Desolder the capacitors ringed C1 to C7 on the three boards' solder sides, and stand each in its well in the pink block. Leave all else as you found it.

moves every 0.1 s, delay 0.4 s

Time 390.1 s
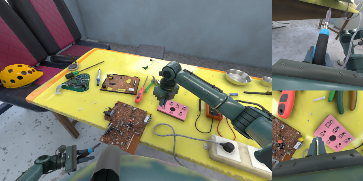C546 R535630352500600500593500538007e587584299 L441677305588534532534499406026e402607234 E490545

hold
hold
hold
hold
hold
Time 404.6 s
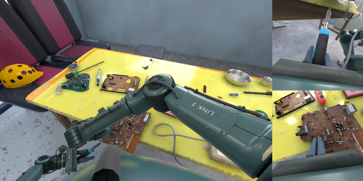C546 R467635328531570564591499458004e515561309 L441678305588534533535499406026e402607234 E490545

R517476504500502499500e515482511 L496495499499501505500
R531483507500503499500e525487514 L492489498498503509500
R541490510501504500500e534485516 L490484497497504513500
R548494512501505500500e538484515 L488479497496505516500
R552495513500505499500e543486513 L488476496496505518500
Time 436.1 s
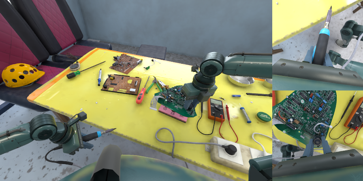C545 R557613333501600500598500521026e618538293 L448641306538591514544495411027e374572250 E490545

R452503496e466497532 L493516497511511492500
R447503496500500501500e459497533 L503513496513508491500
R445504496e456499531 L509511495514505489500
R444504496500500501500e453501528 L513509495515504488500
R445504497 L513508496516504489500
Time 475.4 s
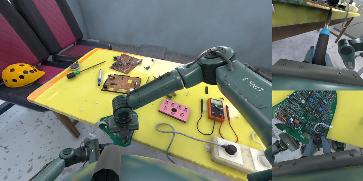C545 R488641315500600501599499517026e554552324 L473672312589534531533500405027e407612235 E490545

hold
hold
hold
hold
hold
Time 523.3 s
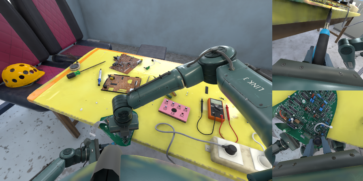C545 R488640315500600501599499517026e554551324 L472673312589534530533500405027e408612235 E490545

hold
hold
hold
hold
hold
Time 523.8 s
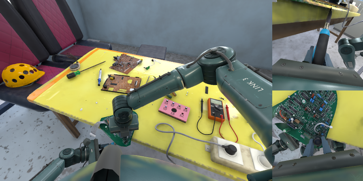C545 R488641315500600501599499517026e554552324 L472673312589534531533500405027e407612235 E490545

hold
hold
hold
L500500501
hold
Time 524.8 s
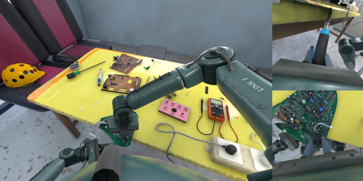C545 R488641315500600501599499517026e554552324 L472673312589534531533500405027e407612235 E490545

hold
L500499500
hold
L501499500
L501499500
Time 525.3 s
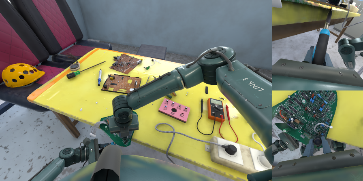C545 R488641315500600501599499517026e554552324 L472672312589534531533500405027e407612235 E490545

L500499500
L500499499
hold
L500500500
hold
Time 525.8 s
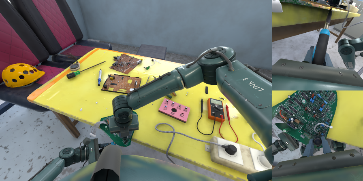C545 R488641315500600501599499517026e554552324 L472672312589534531533500405027e407612235 E490545

hold
hold
hold
hold
L501499500
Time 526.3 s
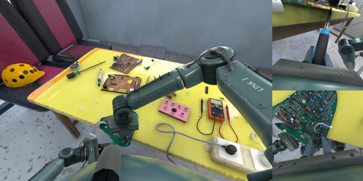C545 R488641315500600501599499517026e554552324 L472672312589534531533500405027e407612235 E490545

hold
hold
hold
hold
hold
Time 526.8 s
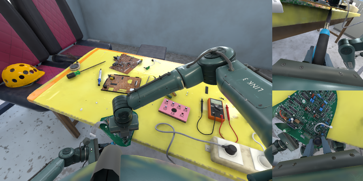C545 R488641315500600501599499517026e554552324 L472672312589534531533500405027e407612235 E490545

hold
hold
hold
hold
hold
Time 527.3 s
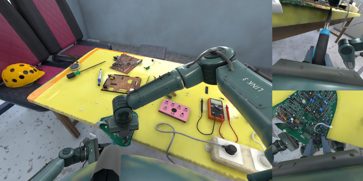C545 R488641315500600501599499517026e554552324 L472672312589534531533500405027e407612235 E490545

hold
hold
hold
hold
hold
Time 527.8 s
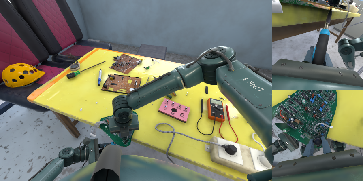C545 R488641315500600501599499517026e554552324 L472672312589534531533500405027e407612235 E490545

hold
hold
hold
hold
hold
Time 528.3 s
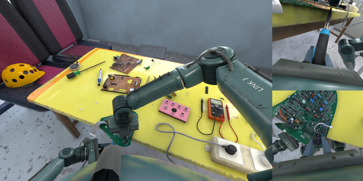C545 R488641315500600501599499517026e554552324 L472672312589534531533500405027e407612235 E490545

hold
hold
hold
hold
hold
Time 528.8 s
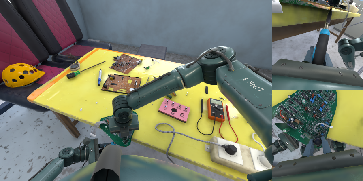C545 R488641315500600501599499517026e554552324 L472672312589534531533500405027e407612235 E490545

hold
hold
hold
hold
hold
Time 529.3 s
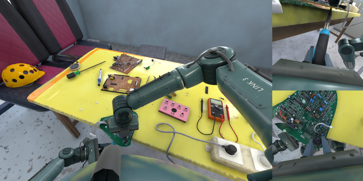C545 R488641315500600501599499517026e554552324 L472672312589534531533500405027e407612235 E490545

hold
hold
hold
hold
hold
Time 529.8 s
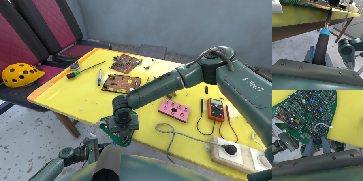C545 R488641315500600501599499517026e554552324 L472672312589534531533500405027e407612235 E490545

hold
hold
hold
hold
hold
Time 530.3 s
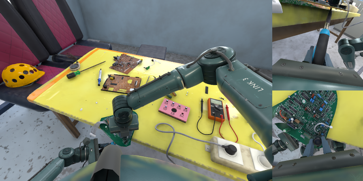C545 R488641315500600501599499517026e554552324 L472672312589534531533500405027e407612235 E490545

hold
hold
hold
hold
hold
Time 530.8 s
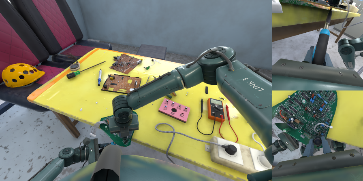C545 R488641315500600501599499517026e554552324 L472672312589534531533500405027e407612235 E490545

hold
hold
hold
hold
hold
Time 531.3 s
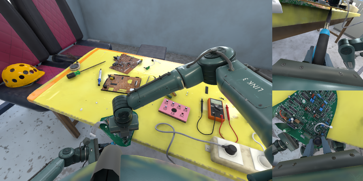C545 R488641315500600501599499517026e554552324 L472672312589534531533500405027e407612235 E490545

hold
hold
hold
hold
hold
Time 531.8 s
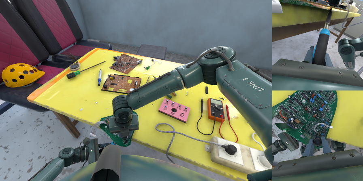C545 R488641315500600501599499517026e554552324 L472672312589534531533500405027e407612235 E490545

hold
hold
hold
hold
hold
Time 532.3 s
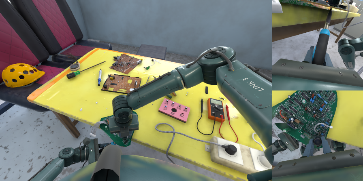C545 R488641315500600501599499517026e554552324 L472672312589534531533500405027e407612235 E490545

hold
hold
hold
hold
hold
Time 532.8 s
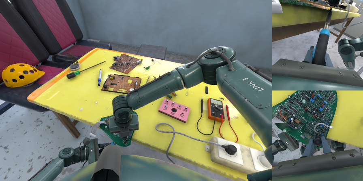C545 R488641315500600501599499517026e554552324 L472672312589534531533500405027e407612235 E490545

hold
hold
hold
hold
hold
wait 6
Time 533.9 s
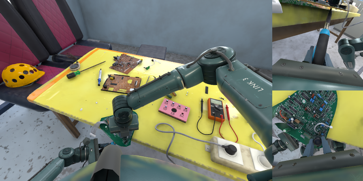C545 R488641315500600501599499517026e554552324 L472672312589534531533500405027e407612235 E490545

hold
hold
hold
hold
hold
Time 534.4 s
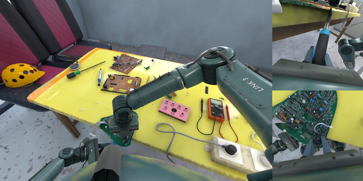C545 R488641315500600501599499517026e554552324 L472672312589534531533500405027e407612235 E490545

hold
hold
hold
hold
hold
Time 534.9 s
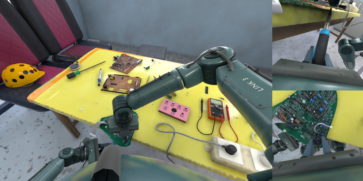C545 R488641315500600501599499517026e554552324 L472672312589534531533500405027e407612235 E490545

hold
hold
hold
hold
hold
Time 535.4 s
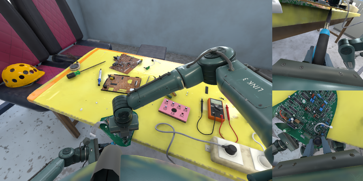C545 R488641315500600501599499517026e554552324 L472672312589534531533500405027e407612235 E490545

hold
hold
hold
hold
hold
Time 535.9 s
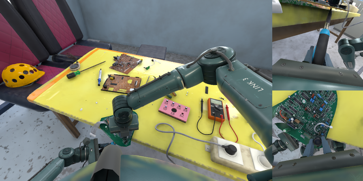C545 R488641315500600501599499517026e554552324 L472672312589534531533500405027e407612235 E490545

hold
hold
hold
hold
hold
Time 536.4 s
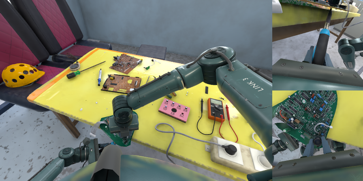C545 R488641315500600501599499517026e554552324 L472672312589534531533500405027e407612235 E490545

hold
hold
hold
hold
hold
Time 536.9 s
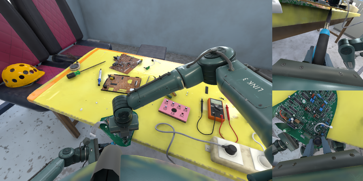C545 R488641315500600501599499517026e554552324 L472672312589534531533500405027e407612235 E490545

hold
hold
hold
hold
hold
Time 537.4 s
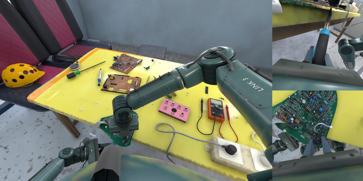C545 R488641315500600501599499517026e554552324 L472672312589534531533500405027e407612235 E490545

hold
hold
hold
hold
hold
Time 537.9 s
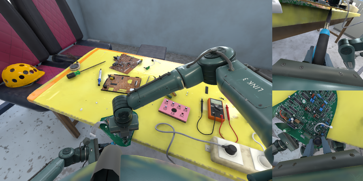C545 R488641315500600501599499517026e554552324 L472672312589534531533500405027e407612235 E490545

hold
hold
hold
hold
hold
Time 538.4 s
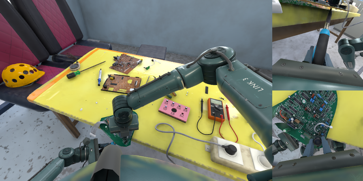C545 R488641315500600501599499517026e554552324 L472672312589534531533500405027e407612235 E490545

hold
hold
hold
hold
L500500500
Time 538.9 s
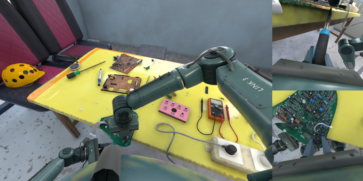C545 R488641315500600501599499517026e554552324 L472672312589534531533500405027e407612235 E490545

hold
hold
L500500501
hold
hold
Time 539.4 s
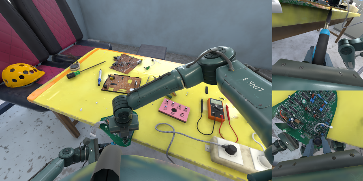C545 R488641315500600501599499517026e554552324 L472672312589534531533500405027e407612235 E490545

L500499500
hold
hold
hold
hold
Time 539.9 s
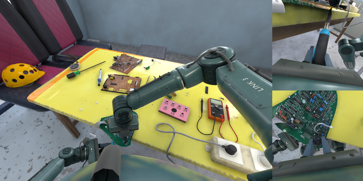C545 R488641315500600501599499517026e554552324 L472672313589534531533500405027e407612235 E490545

hold
hold
hold
hold
hold
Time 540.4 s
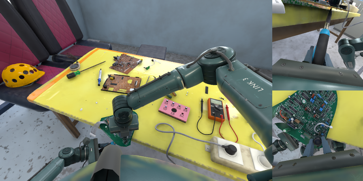C545 R488641315500600501599499517026e554552324 L472672313589534531533500405027e407612235 E490545

hold
hold
hold
hold
hold
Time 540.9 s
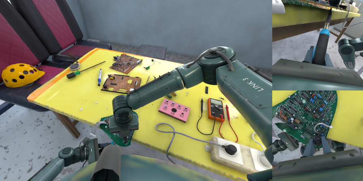C545 R488641315500600501599499517026e554552324 L472672313589534531533500405027e407612235 E490545

hold
hold
hold
hold
hold
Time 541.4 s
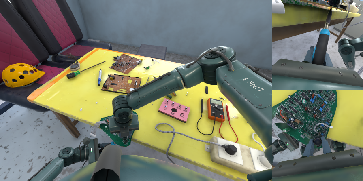C545 R488641315500600501599499517026e554552324 L472672313589534531533500405027e407612235 E490545

hold
hold
hold
hold
hold
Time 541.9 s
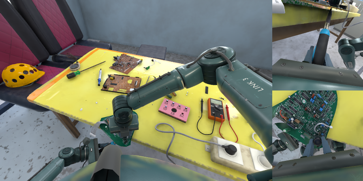C545 R488641315500600501599499517026e554552324 L472672313589534531533500405027e407612235 E490545

hold
hold
hold
hold
hold
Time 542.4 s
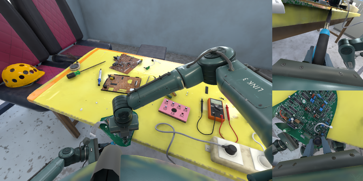C545 R488641315500600501599499517026e554552324 L472672313589534531533500405027e407612235 E490545

hold
hold
hold
hold
hold
